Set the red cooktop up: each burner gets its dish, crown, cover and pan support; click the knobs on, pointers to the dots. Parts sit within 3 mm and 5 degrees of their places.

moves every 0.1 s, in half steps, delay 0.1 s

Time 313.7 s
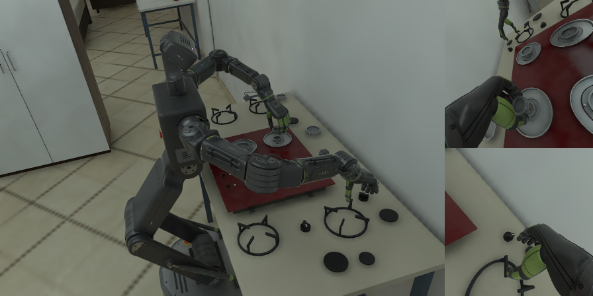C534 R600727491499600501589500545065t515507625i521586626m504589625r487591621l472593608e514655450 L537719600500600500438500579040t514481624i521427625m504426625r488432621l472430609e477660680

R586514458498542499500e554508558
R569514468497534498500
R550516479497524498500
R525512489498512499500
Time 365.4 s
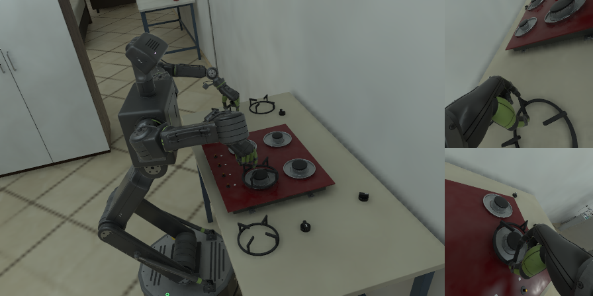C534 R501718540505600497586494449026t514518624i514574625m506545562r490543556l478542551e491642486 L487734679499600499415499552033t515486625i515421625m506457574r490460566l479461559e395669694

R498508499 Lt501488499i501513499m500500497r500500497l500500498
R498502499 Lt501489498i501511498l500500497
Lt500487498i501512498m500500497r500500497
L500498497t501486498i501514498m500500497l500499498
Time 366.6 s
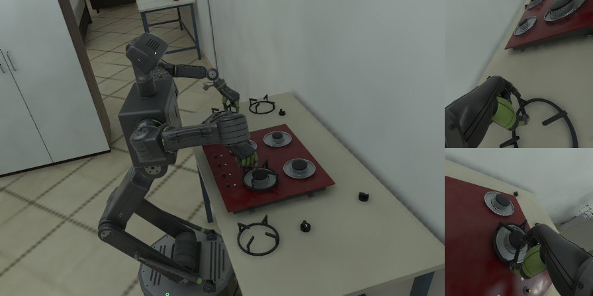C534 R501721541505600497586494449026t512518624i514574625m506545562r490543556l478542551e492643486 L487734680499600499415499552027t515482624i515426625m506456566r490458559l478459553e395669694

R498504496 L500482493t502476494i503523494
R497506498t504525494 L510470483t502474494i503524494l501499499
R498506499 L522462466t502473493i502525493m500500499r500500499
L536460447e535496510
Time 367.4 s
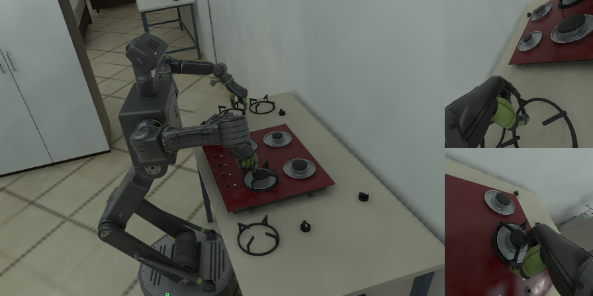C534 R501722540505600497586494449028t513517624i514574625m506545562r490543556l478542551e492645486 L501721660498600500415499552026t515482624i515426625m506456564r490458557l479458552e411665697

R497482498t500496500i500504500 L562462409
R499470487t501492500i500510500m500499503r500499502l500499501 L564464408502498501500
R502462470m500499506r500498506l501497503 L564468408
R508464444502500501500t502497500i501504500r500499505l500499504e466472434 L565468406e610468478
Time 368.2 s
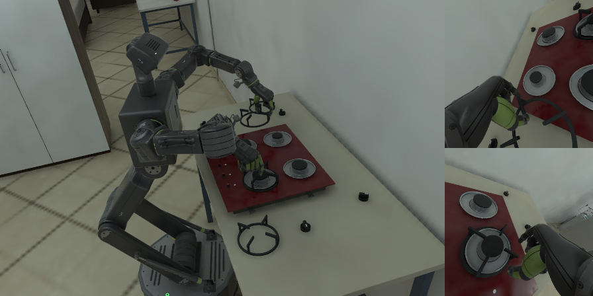C534 R505713517504600498586496449038t515511624i515583626m506544573r490539563l479539557e476639459 L530709620498600501414498551026t515482624i515426625m506456564r490458557l479458552e457653687

R519498388502500501500r500500502l500500502e398524395 L564484408502500501500e595478433
R519500388r500501501e393534409 L562492409e591486428
R519504388502500501500r500501501e394550422 L560500413e579492424
R519508388500500503500r500501501e396558436 L550512430e562500434
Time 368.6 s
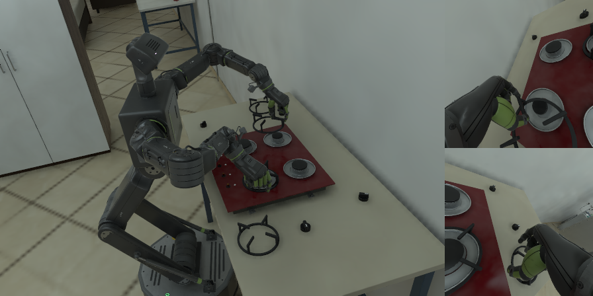C534 R510713493502600499586498449037t515511624i515583626m506543574r490540565l479539559e453646439 L544708601497600502414496551026t515482624i515426625m506456564r490458557l479458552e476650672

R519510388e403552450 L534526453
R517514394500500500500 L516526477
R517520401500500500500 L505510493
R512528418
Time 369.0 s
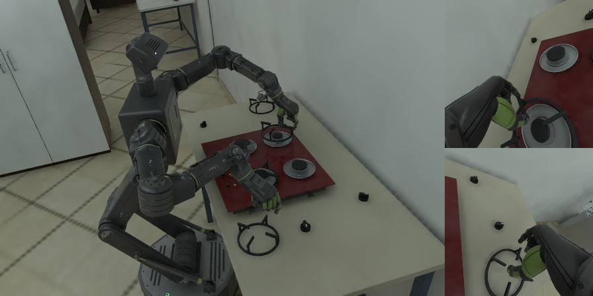C534 R514717469500600500586500449037t515511624i515583626m506543574r490540566l479539559e434656431 L549713593497600502414497551026t515482624i515426625m506456564r490458557l479458552e482651665

R507530441500500500500 L498496503
R504526466
hold
R500500500
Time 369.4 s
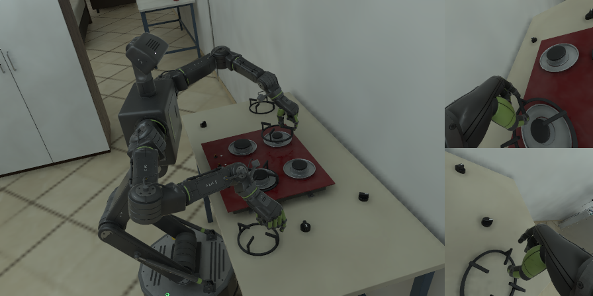C534 R515723460500600500586500449037t515511624i515583626m506543574r490540566l479539559e430659430 L549713593497600502414497551026t515482624i515426625m506456564r490458557l479458552e482651665

hold
hold
hold
hold
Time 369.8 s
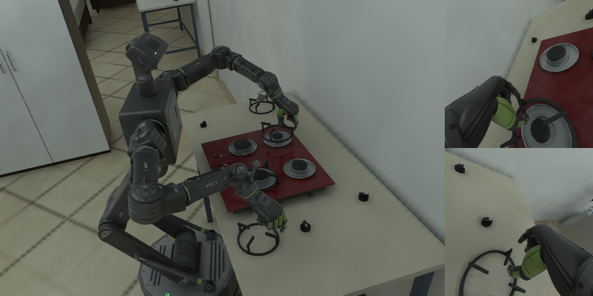C534 R516723460500600500586500449037t515511624i515583626m506543574r490540566l479539559e430659430 L549713594497600502414497551026t515482624i515426625m506456564r490458557l479458552e482651665

hold
R498496506 L498496506
hold
hold
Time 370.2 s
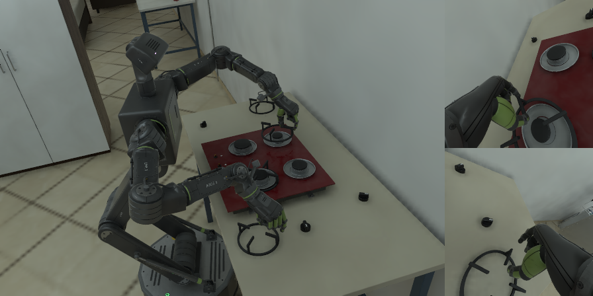C534 R516722461500600500586500449037t515511624i515583626m506543574r490540566l479539559e431659430 L549713594497600502414497551026t515482624i515426625m506456564r490458557l479458552e482651665

hold
hold
Lt501473493i504526493m500499499r500499499l500500499
hold
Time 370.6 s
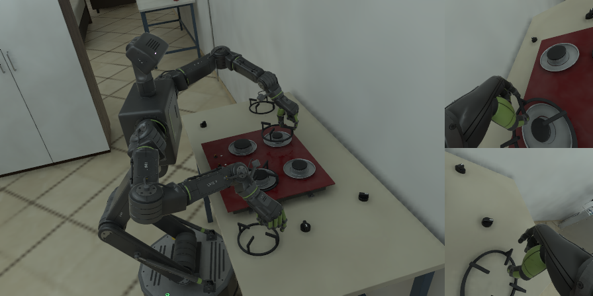C534 R516722461500600500586500449037t515511624i515583626m506543574r490540566l479539559e431659430 L549713594497600502414497551026t515482624i515426625m506455563r490457557l479458552e482651665

hold
R496520499499500502500 L496502502502500501500
R497540498 L497508500
R498544496 L497510500
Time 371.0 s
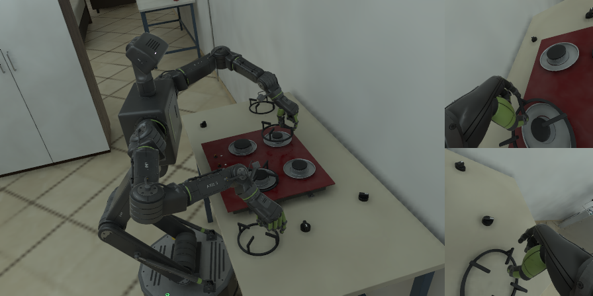C534 R515727460499600500586500449037t515511624i515583626m506543574r490540566l479539559e432659430 L549714594497600502414496551027t514482624i516426625m506455563r490457556l478458551e482652665

R498534499e510510500 L499510502500500503500
R497524500e507510500 L498512503
R499514502t500506500i500494500e507506500 L496512502
R499506502t500512500i500488500 L497512500
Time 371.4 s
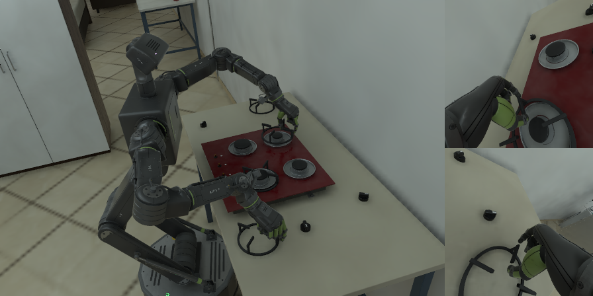C534 R515733460499600500586500449035t515512624i515582626m506543574r490540566l479539559e433661431 L549717594496600502414496551027t514482624i516426625m506455563r490457556l478458551e482653665

Ri500488500 L497512500
Rt500502500i500496500 L499512502
R499496502t500507499i501491498m500500499r500500499l500500499 L499512502
R499496502500502500500t501517497i502482496m500500497r500500497l501500497 Lt504473493
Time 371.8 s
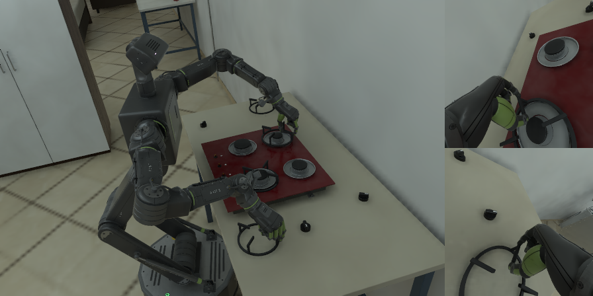C534 R515734460500600500586500449027t515517625i515575626m506543574r490540566l478539559e433661431 L549721594496600502414496551027t514482624i516426625m506455563r490457556l478458551e483655665

R499498502t502525494i503475493 L497500500
Rt502525494m500500497r500500497l501501497
Rt503528493i504474493m500500497r500500497l501501497 L496496502
Rt502527493m500500497
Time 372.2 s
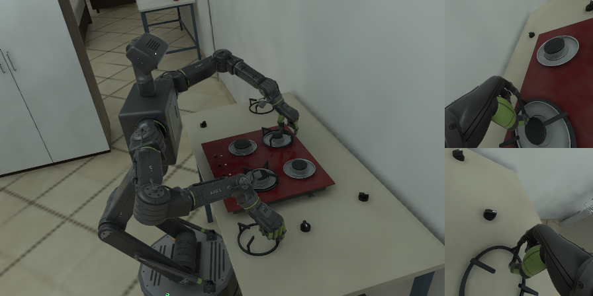C534 R515734460499600500586500448025t515518624i515574625m506543569r490540561l479540555e434661431 L548721594496600502414496551027t515482624i516426625m506455563r490457556l478458551e483655665

Rm500500497r500500497l500500498
hold
Rm500500497r500501497l500500498
R497496500
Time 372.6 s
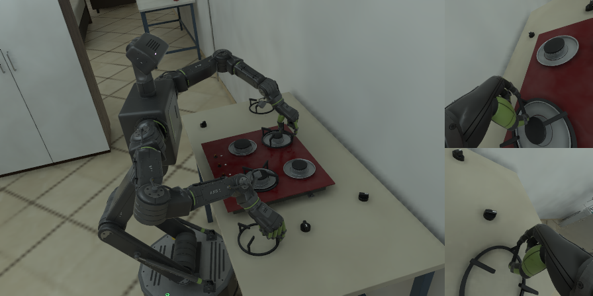C534 R516734460499600500586500448025t515518624i516574625m506543566r490540559l479540553e434661431 L549721594496600502414496551027t515482624i516426625m506455563r490457556l478458551e483655665

R498486503 L499502502
R500474507t502526493i502473492m500501498r500501498l500501499 L499506502
R510456520 L499506502
R520444537 L498502503
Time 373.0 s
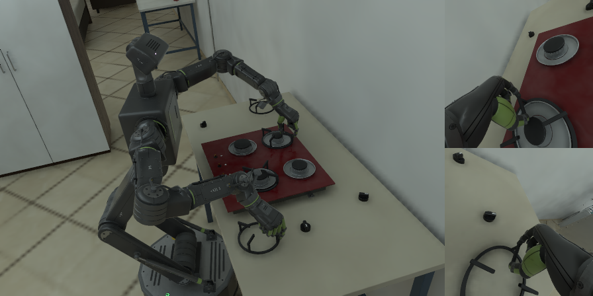C534 R516729462500600500586500448026t515518624i514574625m506544564r490541557l479541552e434660431 L549723594496600502414496551027t515482624i516426625m506455563r490457556l478458551e483656665

R534434559t503527493m500501499r499501499l500501499 L498500503
R544434573 L498500503t502480496i502519496
R551436583500498503500 Lt500493499i500507499
R555438591e597454550 L499496502t500501500i500499500
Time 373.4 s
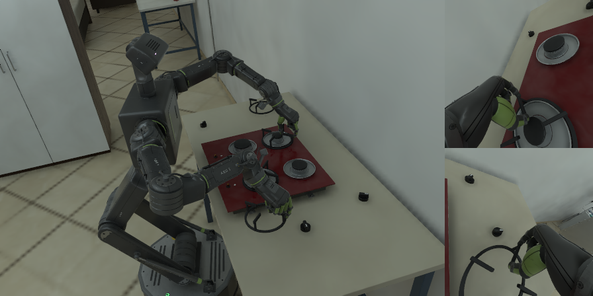C534 R526716476499600500586501449026t516518624i514574625m506545563r490542556l478542551e449654436 L549723594496600502414496551028t516483625i516426626m506455563r490457556l478458551e483656665

R557442595502500501500e596454559 L497486500t500503500i500497500
R559446596e593460569 L497472505t500504500i500495500
R559452596502500501500t500527493r500501500e587466574 L494460523t500508500i500490500m500501505r500502503l500502504
R561456597e582474581 L492456546t500505500i500494500m500502507r500501503l500501503
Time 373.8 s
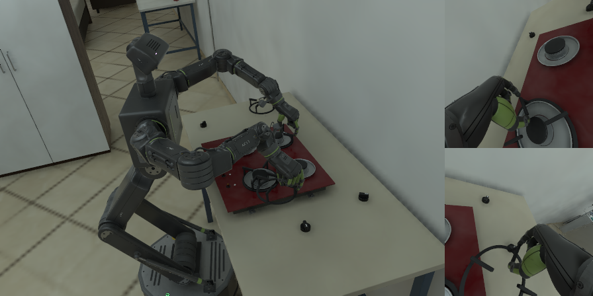C534 R539706497498600501586502449026t516518624i514574625m506545563r490542556l478542551e469645450 L549718596496600502414495551035t515488625i516420626m506455564r490457557l478459552e482654666

R561462600e578478590 L491462577498500499500t500502500m500502507r500502507l501502506
R562472603e573486597 L490474603m500500506r500500504
R563482604502500501500e567494602 L488486619m500500504r500500504l500500503
R563496601e561502607 L488492624500500497500m500500503r500500502l500500502
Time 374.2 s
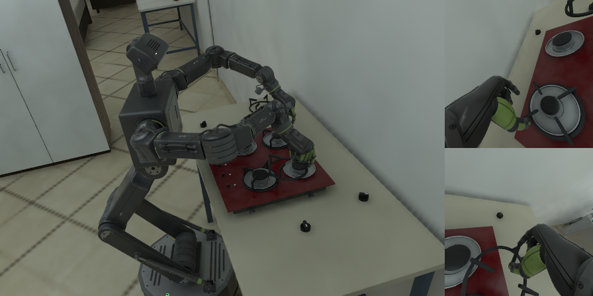C534 R553700519497600501586503449026t515518624i514574625m506545563r490543556l478542551e485642470 L547713616497600502414496551038t515490625i516417626m506456572r490459563l479461557e471653678

R558520591 L488498624r500500502l500500502
R548542574 L488502624m500500501
R530556544 L488504624500500500500r500501501e447512533
R513554517 L487506621i499501500r500501501e454512526
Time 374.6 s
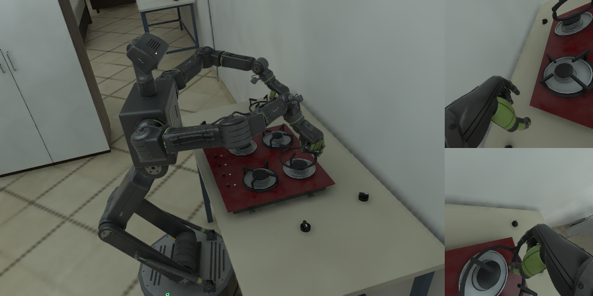C534 R563709536497600501586503449026t515518624i514574625m506545563r490543556l478542551e493647488 L545714644498600501414498551038t515490625i516417626m506457574r490459565l478461559e457657688

R502532501 L487506621501500498500e460514521
R498510496 L487512621e467516516
L488514624500500497500e477514511
L489516622e488514506
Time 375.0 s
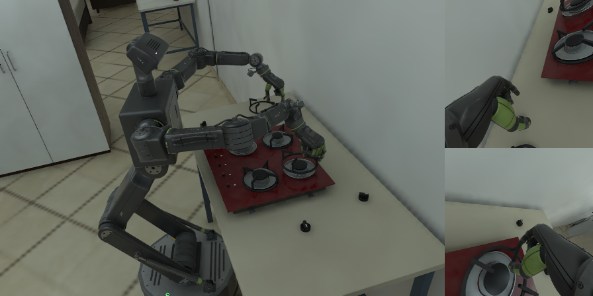C534 R564713537497600501586503449026t515518624i514574625m506545563r490543556l478542551e494650489 L543716671499600500414499551038t515490625i515418626m506457574r490460566l478461559e449660692

L488518617e497512500
L489520605e510510497
L492520583501500498500
L494522557
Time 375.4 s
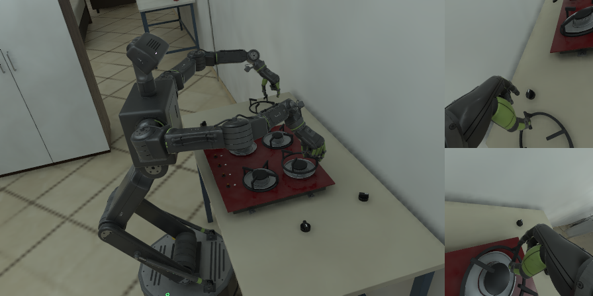C534 R564713537498600501586503449026t515518624i514574625m506545563r490543556l478542551e494650489 L541721694500600500414500551038t515490625i515418626m506457574r490460566l478461559e450662691

L495514531
hold
hold
hold
